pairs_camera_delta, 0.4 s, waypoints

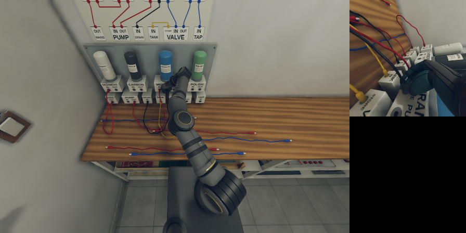R -55 -177 814, -2 20 98, -100 2 -2, 8, tips 13 30 104, 20 52 105, 5 50 106. Base. Head 0 52. Camera 1539, 0 -62 -79

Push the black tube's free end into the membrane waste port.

position x=+0 y=+13 z=-6 rotation rx=+3.2 ry=+0.5 rz=+0.6 grip=+6 thumb thumb_x=+0 thumb_y=-4 thumb_z=+0 index index_x=+0 index_y=+4 index_z=+0 middle middle_x=+0 middle_y=+4 middle_z=+0 | base forward=+0 left=+0 turn_left=+0.0
